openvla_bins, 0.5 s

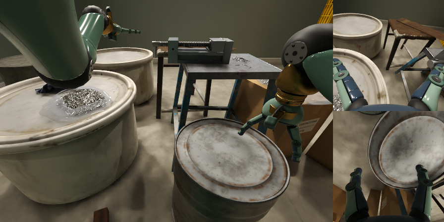R 198 64 295, 0 84 54, -70 -39 60, 83, tips 0 -50 96, 0 49 97. L -173 -302 591, 18 -24 96, 98 1 -18, 83, tips 0 73 79, 0 -72 81. Head 46 33. Camera 668, 0 -84 -54

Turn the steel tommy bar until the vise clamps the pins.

128 128 128 128 128 128 255 128 128 128 128 128 128 121 135 103 128 128 128 255 128 128 128 128 128 128 128 128
